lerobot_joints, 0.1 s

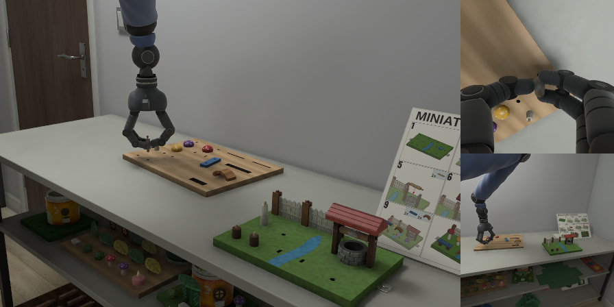R joints -24 121 1 127 -54 8 16, 522 -538 57, 0 -1 -100, -50 86 -1, 2, tips 0 -15 158, 15 10 160, -15 10 160. Torso joints 609. Base. Camera -589 -1389 475, 85 44 -30, 47 -88 2
{"j1.pos": -23.7, "j2.pos": 120.9, "j3.pos": 1.2, "j4.pos": 126.7, "j5.pos": -53.9, "j6.pos": 7.8, "j7.pos": 16.1, "grip.pos": 2, "thumb_x.pos": 0.0, "thumb_y.pos": -14.7, "thumb_z.pos": 158.3, "index_x.pos": 15.2, "index_y.pos": 10.3, "index_z.pos": 160.0, "middle_x.pos": -15.2, "middle_y.pos": 10.2, "middle_z.pos": 159.8, "t1.pos": 608.8, "forward.pos": 0.0, "left.pos": 0.0, "turn_left.pos": 0.0}

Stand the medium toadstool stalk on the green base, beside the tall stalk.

{"j1.pos": -17.8, "j2.pos": 120.8, "j3.pos": -2.3, "j4.pos": 126.7, "j5.pos": -55.6, "j6.pos": 10.2, "j7.pos": 14.1, "grip.pos": 0, "thumb_x.pos": 0.0, "thumb_y.pos": -11.0, "thumb_z.pos": 157.2, "index_x.pos": 15.2, "index_y.pos": 7.4, "index_z.pos": 158.7, "middle_x.pos": -15.2, "middle_y.pos": 8.0, "middle_z.pos": 158.1, "t1.pos": 608.8, "forward.pos": 0.0, "left.pos": 0.0, "turn_left.pos": 0.0}
